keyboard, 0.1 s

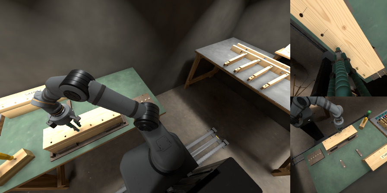R -433 689 296, 0 100 0, -48 0 88, 20. Base. Camera 866, 0 78 62, 100 0 0

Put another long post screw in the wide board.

> d15 r3 w14
